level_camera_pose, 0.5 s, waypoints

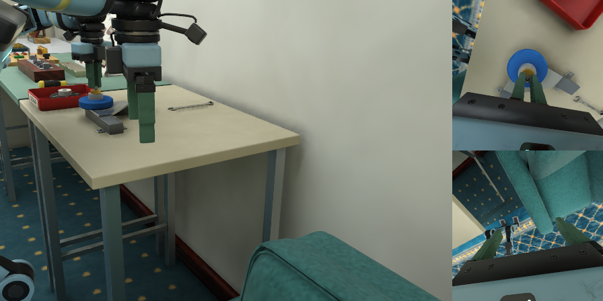R -124 194 636, 0 100 0, 32 0 -95, 110. L -381 275 1280, -1 100 1, 61 0 79, 12. Base. Camera 380, 1 35 94, 100 -3 0
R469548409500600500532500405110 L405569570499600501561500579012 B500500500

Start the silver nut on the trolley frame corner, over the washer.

L405569570499600500597501475000
